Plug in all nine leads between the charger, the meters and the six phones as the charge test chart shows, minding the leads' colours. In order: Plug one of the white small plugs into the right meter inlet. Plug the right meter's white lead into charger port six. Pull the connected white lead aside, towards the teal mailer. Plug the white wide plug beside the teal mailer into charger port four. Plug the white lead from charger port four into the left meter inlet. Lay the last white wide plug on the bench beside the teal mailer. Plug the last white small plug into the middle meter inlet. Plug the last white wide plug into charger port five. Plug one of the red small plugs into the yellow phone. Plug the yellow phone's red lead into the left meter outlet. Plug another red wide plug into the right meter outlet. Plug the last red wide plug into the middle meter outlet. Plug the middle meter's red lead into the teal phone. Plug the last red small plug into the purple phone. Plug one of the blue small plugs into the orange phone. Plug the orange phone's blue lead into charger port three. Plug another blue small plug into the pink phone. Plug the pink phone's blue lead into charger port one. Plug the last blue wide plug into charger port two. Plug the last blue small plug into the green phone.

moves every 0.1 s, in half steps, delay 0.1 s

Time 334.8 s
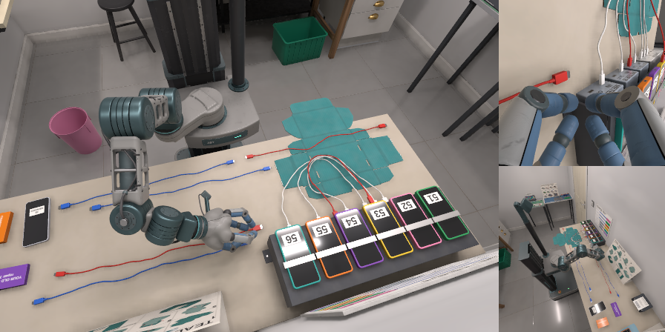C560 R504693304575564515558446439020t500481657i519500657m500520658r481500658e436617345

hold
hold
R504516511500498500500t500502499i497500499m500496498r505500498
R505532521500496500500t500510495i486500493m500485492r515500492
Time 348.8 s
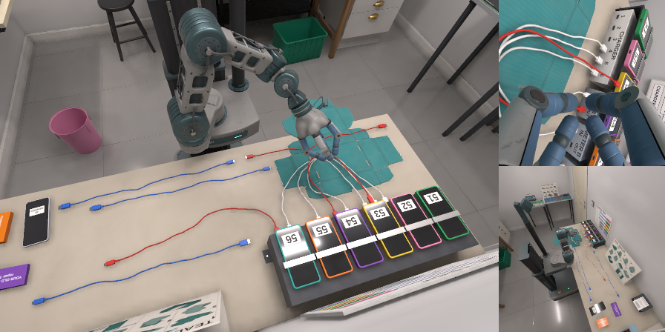C560 R573678366560565452492446416020t500480657i519500658m500520657r481500657e479597390

R589496563501462498500
R590498561501460498500
R591500559501460498500
R591502559501462498500
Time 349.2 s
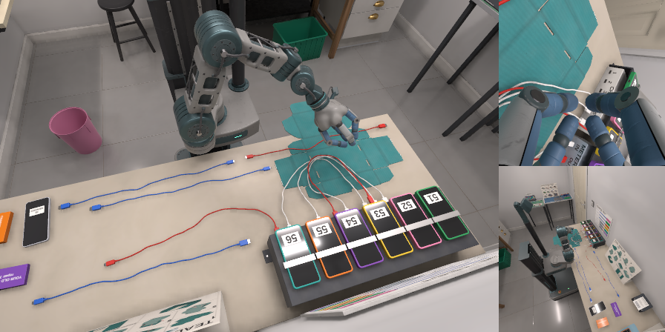C560 R593678380571564471515446417020t500480657i519500658m500520657r481500657e489599390

R593504560500462500500
R592512558500462500500e564528498
R591522555501462498500
R587532553501462498500
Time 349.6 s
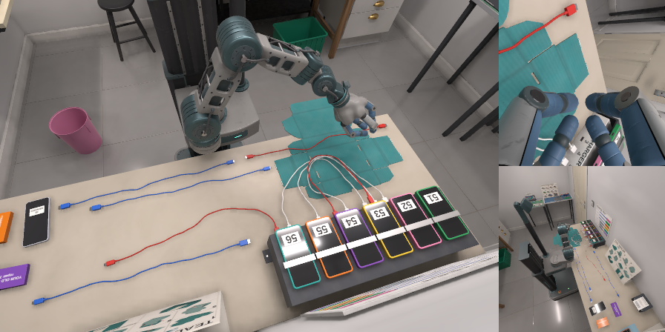C560 R612680393575565490537446425020t500480657i519500658m500520657r481500657e502604390

R589538554503462499500
R586544552503462499500
R578544546501464498500
R562538536501472498500
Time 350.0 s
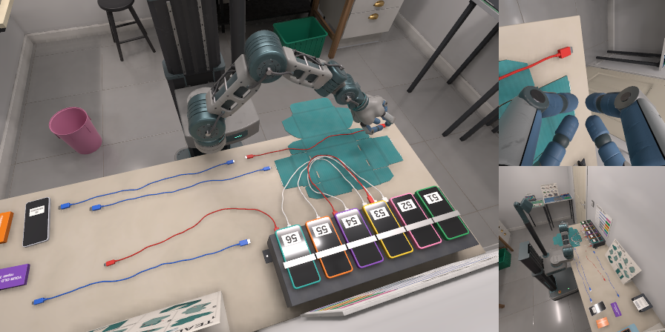C560 R630688405575565511556446437020t500480657i519500658m500520657r481500657e520613389

R546530528501480498500
R524516514501488498500
hold
hold
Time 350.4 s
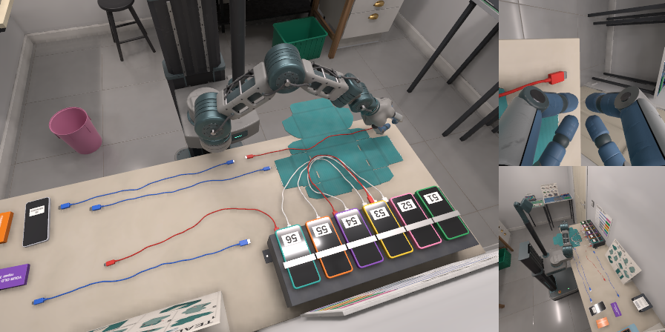C560 R639693411574565520563446444020t500480657i519500658m500520657r481500657e527618389

hold
hold
R497514510t500503499i495500498m500496498r504500498
R495530520500502500500t500510495i484500492m500485493r515500493
